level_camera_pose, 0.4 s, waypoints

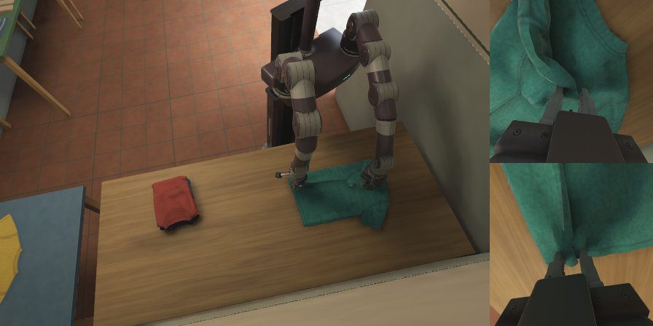R 159 1245 474, 0 100 0, 18 0 -98, 30. L 506 1236 458, 1 100 -10, 76 -8 -65, 30. Base. Camera 2073, -7 90 44, 100 7 0
R540811368500600500518500402030 L626809364501600490576492435030 B500500500

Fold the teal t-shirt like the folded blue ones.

R541808363500600500518500402030 L630806362503599485576488436030
